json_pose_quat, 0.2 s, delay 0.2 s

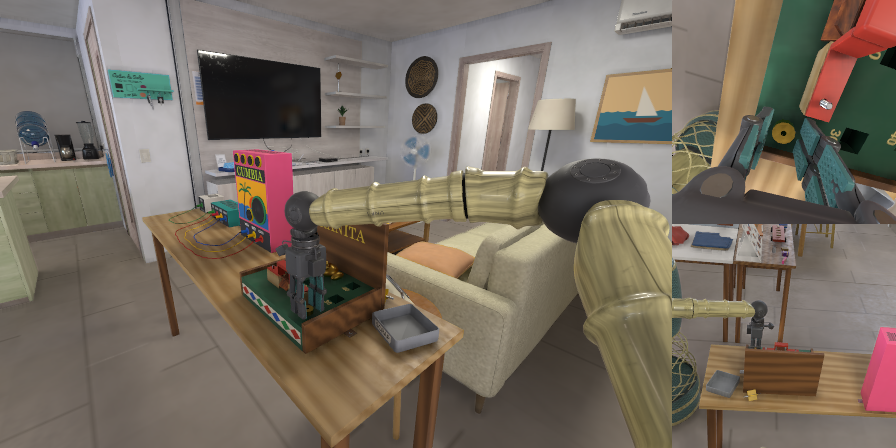R 783 -59 28, -1 0 -100, 51 -86 -1, 38. Base. Camera 142 -17 432, 94 -16 -30, -17 -99 0
{"arm": {"position": [0.783, -0.059, 0.028], "rotation": [0.002, -0.965, -0.264, 0.003], "gripper": 0.038}, "base": [0.000, 0.000, 0.000]}

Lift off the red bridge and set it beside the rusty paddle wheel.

{"arm": {"position": [0.783, -0.058, 0.043]}}
